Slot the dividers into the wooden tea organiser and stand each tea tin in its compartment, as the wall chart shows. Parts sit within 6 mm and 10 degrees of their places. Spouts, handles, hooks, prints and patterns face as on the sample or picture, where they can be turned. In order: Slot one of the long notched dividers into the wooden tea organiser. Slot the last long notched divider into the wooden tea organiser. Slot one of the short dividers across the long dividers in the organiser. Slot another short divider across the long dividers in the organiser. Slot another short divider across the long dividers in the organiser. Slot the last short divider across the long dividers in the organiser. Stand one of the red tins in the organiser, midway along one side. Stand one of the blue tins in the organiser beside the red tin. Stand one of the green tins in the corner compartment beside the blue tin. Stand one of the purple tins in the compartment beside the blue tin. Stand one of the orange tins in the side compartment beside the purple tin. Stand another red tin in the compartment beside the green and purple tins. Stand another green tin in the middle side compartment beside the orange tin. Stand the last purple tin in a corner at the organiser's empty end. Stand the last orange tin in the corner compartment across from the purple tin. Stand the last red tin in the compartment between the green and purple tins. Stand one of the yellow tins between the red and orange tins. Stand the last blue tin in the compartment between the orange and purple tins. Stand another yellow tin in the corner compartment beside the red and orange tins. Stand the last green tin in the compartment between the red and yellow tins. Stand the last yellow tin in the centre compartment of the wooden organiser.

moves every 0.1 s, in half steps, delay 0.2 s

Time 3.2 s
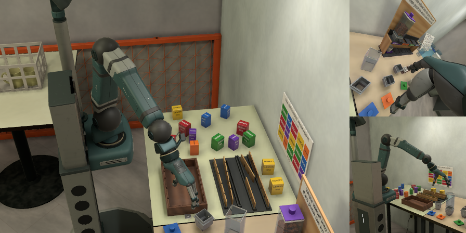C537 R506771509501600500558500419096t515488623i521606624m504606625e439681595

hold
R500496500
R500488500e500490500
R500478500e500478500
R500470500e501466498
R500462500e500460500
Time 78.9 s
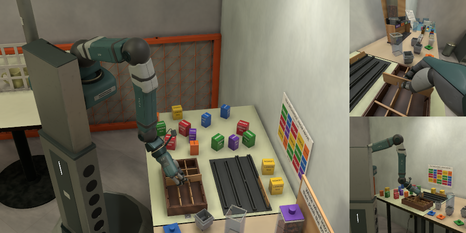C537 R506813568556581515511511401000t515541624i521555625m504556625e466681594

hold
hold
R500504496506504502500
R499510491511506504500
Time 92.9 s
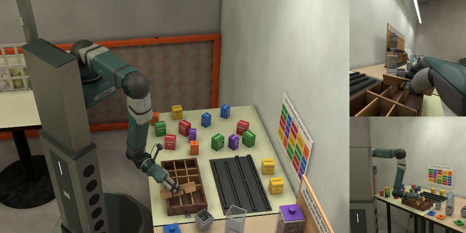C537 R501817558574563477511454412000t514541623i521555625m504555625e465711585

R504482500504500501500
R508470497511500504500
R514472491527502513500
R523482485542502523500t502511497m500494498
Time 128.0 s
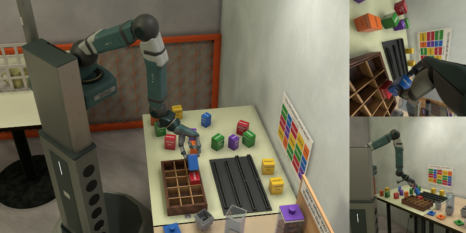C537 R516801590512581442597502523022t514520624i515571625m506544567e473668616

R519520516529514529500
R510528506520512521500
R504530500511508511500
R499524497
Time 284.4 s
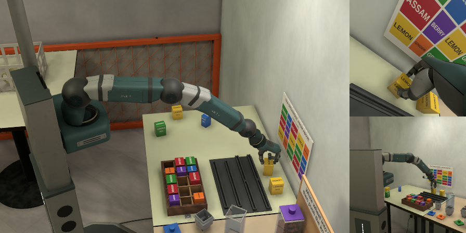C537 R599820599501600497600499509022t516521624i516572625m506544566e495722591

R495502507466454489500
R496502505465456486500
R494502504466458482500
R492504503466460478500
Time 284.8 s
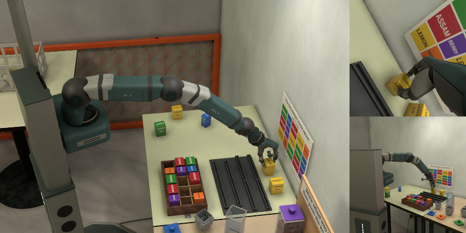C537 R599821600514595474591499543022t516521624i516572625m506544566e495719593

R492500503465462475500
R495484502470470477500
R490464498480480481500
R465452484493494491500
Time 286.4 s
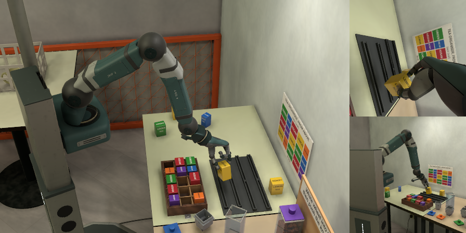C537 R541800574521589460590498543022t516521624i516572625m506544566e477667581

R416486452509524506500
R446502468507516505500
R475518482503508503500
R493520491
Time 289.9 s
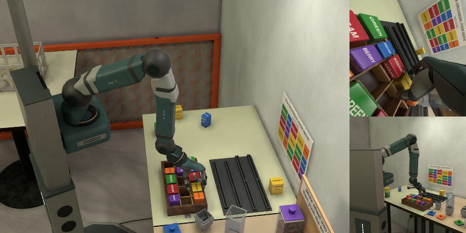C537 R519819563507594467598501522028t515517624i515577625m506543571e483680572

R509458564504488501500
R515470598506482500500m500500501
R516486618506478500500
R516496627508478501500
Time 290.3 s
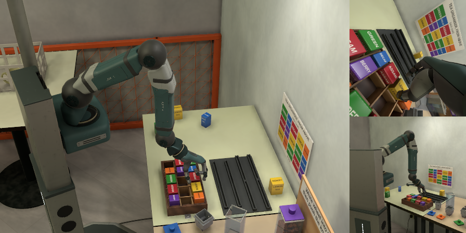C537 R520811572508595469596501528031t515515624i515578625m506543574e480671580

R517500631507478503500
R518500634507478503500
R518498634507478503500
R518498634507480503500
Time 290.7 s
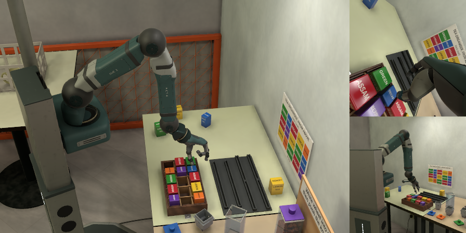C537 R524810599512596475590500543031t515515624i515579625m506543574e479671596

R516498633509482504500
R516498633507484503500
R518498634507484503500
R518498634507486505500
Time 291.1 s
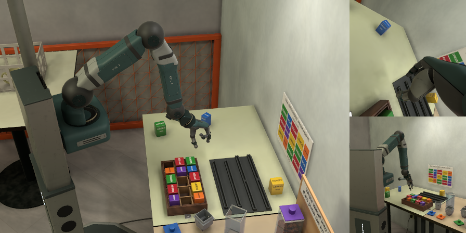C537 R528809627512598482583500556031t515515624i515579625m506543574e477673611

R516498633507486505500
R516498633507488505500
R517498631507490505500
R517498625507490505500
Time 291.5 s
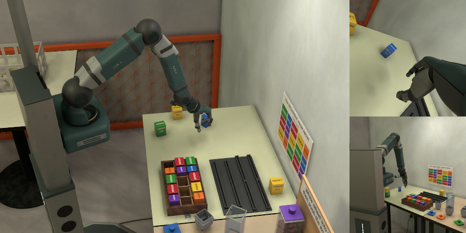C537 R533809655511599488576500565031t515515624i515579625m506543574e474678624

R514500615505492504500
R508510587
R504526545504498501500
R500528515
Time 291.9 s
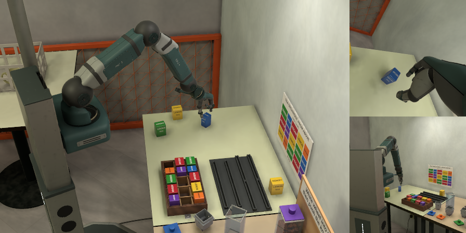C537 R536809681507599492572500569031t515515624i515579625m506543574e473685633

R500518504
R499508502
hold
hold
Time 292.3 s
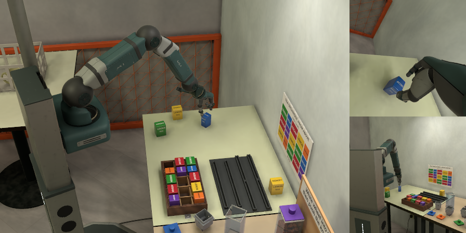C537 R537814685507599493572500570031t515515624i515579625m506543574e474690635

R500514500
R499526502
R499530502500498500500
R500524500
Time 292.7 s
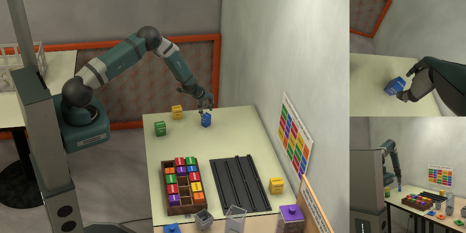C537 R536816685507600493572500570031t515515624i515579625m506543574e474692636

R500514500
R500504500
R498500499500500500500
Rt500506500i500495500
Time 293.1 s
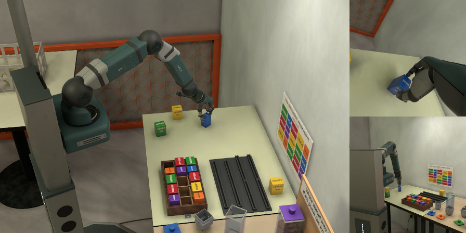C537 R537820685507599493571500570031t515515624i515579625m506543574e475695636

hold
Ri500495500
Rt500504500i500495500
Rt500504500i500495500
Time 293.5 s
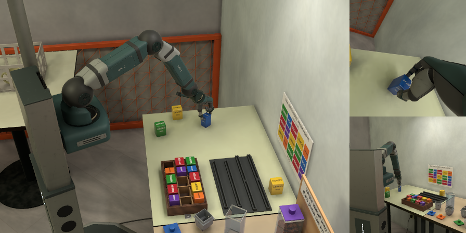C537 R536820685507599493571500570025t515519624i515575625m506543574e475695636

Rt501500500i500498500
Rt500503499i500497499m500500499
Rt501505499i501495499m500500497
Rt500506499
Rm500500497
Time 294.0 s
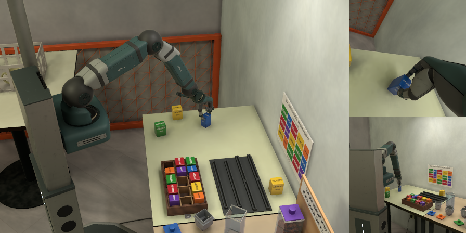C537 R536820685507599493571500570022t515521624i515572625m506543574e475695636

Ri500495499m500500497
Rm500500497
Rm500500497
R500500500498498499500
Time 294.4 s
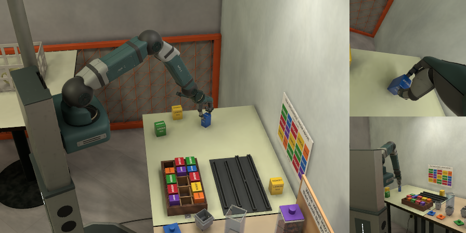C537 R536820685507599493571500570021t515521624i515572625m506543570e475695636

R500500500496490494500
R497502501490478487500m500501498
R495502502485466479500
R493504502481456471500
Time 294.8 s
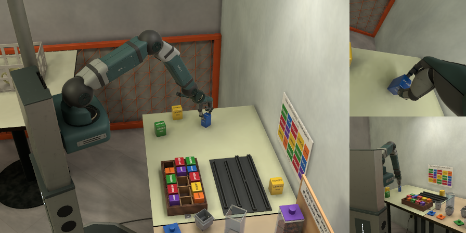C537 R536820685511599491567500574021t515521624i515572625m506543567e475695637

R493504502480454464500
R491506501481454460500
R492506499483458457500
R492502499485462455500
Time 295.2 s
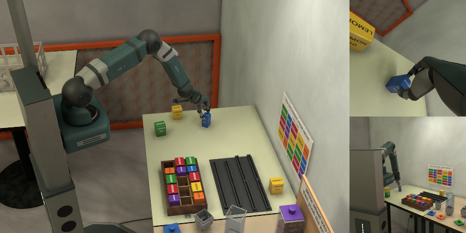C537 R536821685537592485540499591022t515521624i515572625m506544566e474695638

R493482497489472461500
R495454496495482474500
R500430483500500494500
R506420464507518516500
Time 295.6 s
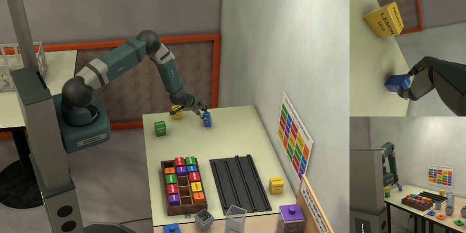C537 R535817685566575490516500599022t515521624i515572625m506544566e472693639

R511440440513536533500
R515468420516550545500
R518484412518558548500
R518488410518560546500
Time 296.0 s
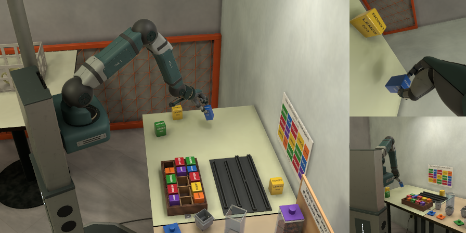C537 R536804675552584485533497594022t515521624i515572625m506544566e471679630

R519492409517562543500
R517494408516562541500
R517494408515564538500
R515494409516566536500
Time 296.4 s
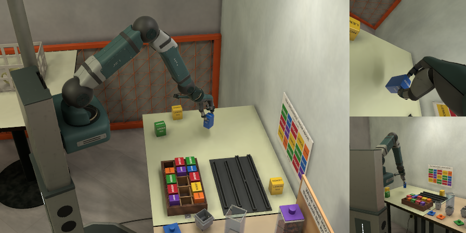C537 R538803656512598483572503570022t515521624i515572625m506544566e474673620

R515496409514568536500
R512496410513568533500
R508496410511568532500
R504496409510570530500
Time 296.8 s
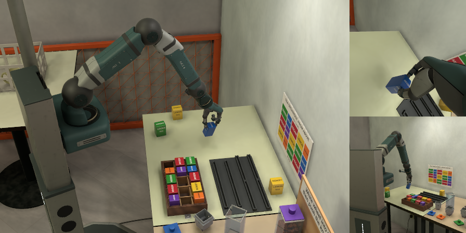C537 R539802638479598496594521528022t515521624i515572625m506544566e477672610

R501498410510570530500
R496498412508570529500
R491498415506570528500
R490498416504572527500
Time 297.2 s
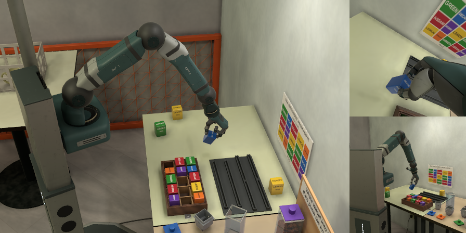C537 R539801620462590520589542481022t515521624i515572625m506544566e479672600

R485498419502572527500
R482498422500570526500
R478496425500570528500
R476496426497572529500
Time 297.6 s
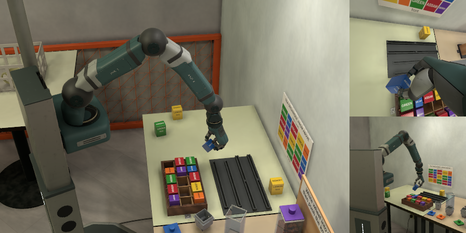C537 R536800603462581544556558441022t515521624i515572625m506544566e481672590

R472498429495570528500
R469498432493570528500
R466496435491570529500
R462496438488570530500
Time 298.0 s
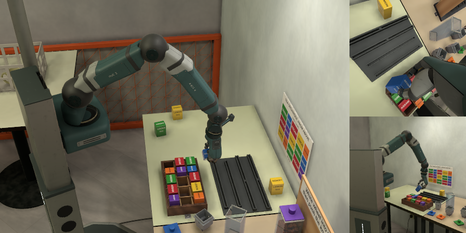C537 R530799587474576560505563423022t515521624i515572625m506544566e481673580

R462496440486568529500
R462494440486568531500
R461494441482566534500
R463494442482566534500
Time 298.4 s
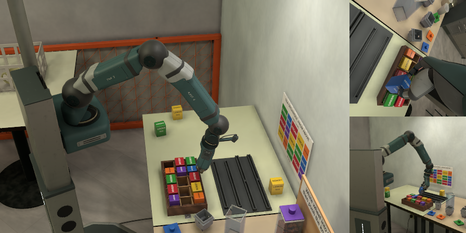C537 R523798572491577563452552429022t515521624i515572625m506544566e481675572

R463494442480564535500
R463494442479562537500
R466494446479558537500
R472498452480550535500
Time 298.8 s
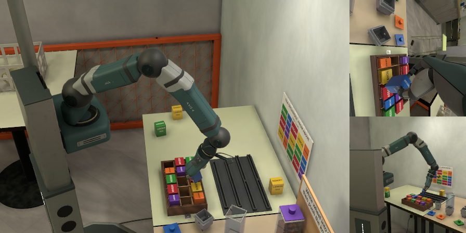C537 R514797558499585553413525458022t515521624i515572625m506544566e481679563

R480510468484534524500
R489520485491518512500
R495518496496506505500
R500512500
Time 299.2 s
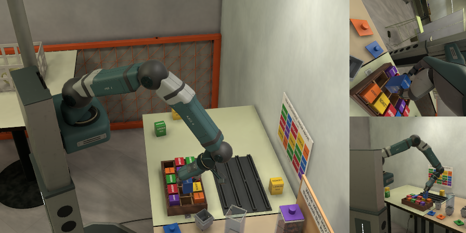C537 R508798549496590543401502487022t515521624i515572625m506544566e482685557

hold
R502500501500500500500
hold
hold
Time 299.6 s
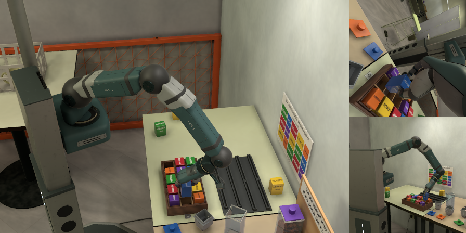C537 R508800548496591542401500489022t515521624i515572625m506544566e482687557

R497512497499502497500
R495522491498502495500
R494530493498502495500
R497534497
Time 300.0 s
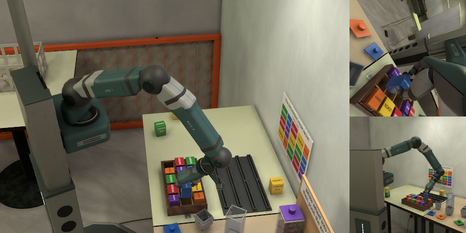C537 R508803547497591541401502490022t515521624i515572625m506544566e482687556

R499532502
R503526503
R504526506498498499500
R505526509
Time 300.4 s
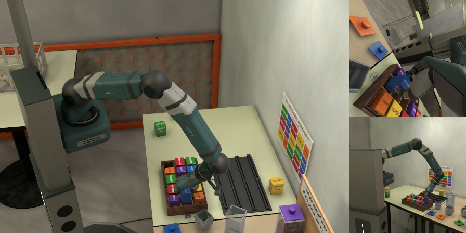C537 R508810547498591541401503490022t515521624i515572625m506544566e484692555

R502524505
R500520500
R498512499
hold
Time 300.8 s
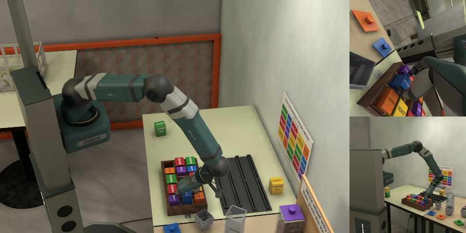C537 R508815548498592540401503489022t515521624i515572625m506544566e485696556

hold
Rt500502500i500498500
Rt500499500i500499500
Rt500498500i500502500
Rt500496500i500504500
hold
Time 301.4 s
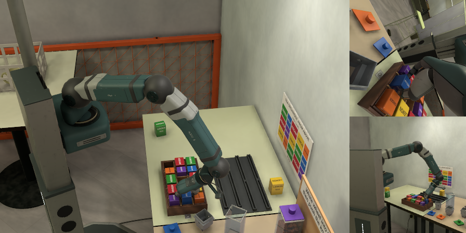C537 R508815548499592540401503489022t514521624i515572625m506544566e485696556

hold
Rt500495500i500504500
R500504500i500505500
Rt500494501i500506501
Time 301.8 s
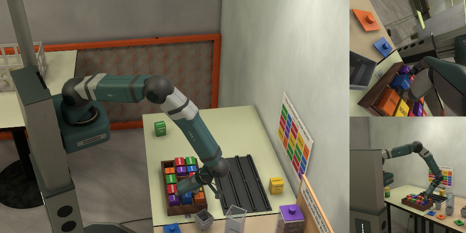C537 R508815548499592540401503489023t514521624i515572624m506544566e485696556

Ri500506501
R500492500t501493501i500507501
R499470502501498498500t501492501
R498454516505488493500t501490500i500509500m500499503
R497446540511472483500t500497500i500502500m500499505
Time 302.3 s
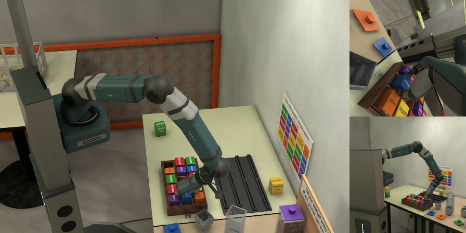C537 R508814548499592540401503489028t514517624i515577625m506544566e485693556

R495458561517456474500t500501500i500499500m500500506
R496480576521444469500m500500505
R496496580521438468500
R497502578521436468500m500500502
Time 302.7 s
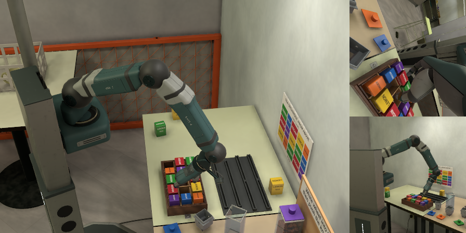C537 R508804558501587548408520466034t515513624i515580625m506544571e481679564

R498502577518434471500
R498500577517434472500m500500501
R498500575516434472500
R499500573515432474500
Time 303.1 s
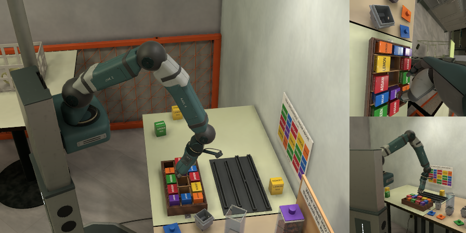C537 R507804577493580560441545433032t515514625i515579625m506544574e479671576

R499500573514430475500
R499500573511430477500
R501500574511432477500
R500500575509432478500
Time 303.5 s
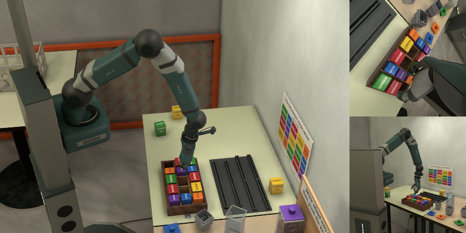C537 R506804594477576560491560421032t515514625i515579625m506544574e477667587

R500498575509430478500
R498498575507430477500
R498498575505430476500
R497498578505430476500
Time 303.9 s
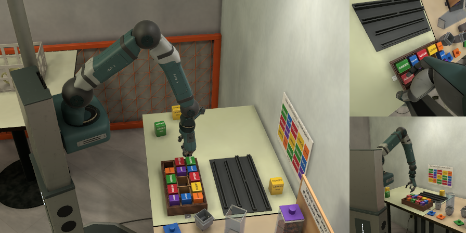C537 R506804610460578549542562434032t515514625i515579625m506544574e474665598

R498498581503430477500
R496498580503430477500
R495498582501430475500
R493498583501432475500
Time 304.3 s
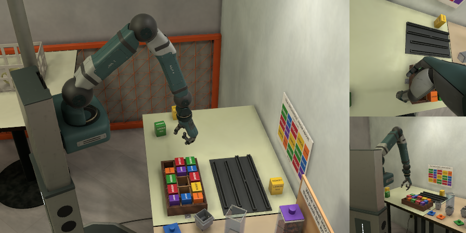C537 R505804627454584527579553469032t515514625i515579625m506544574e471664608

R493498583500432474500
R490498584500432474500
R489498586498432471500
R488498585499432470500
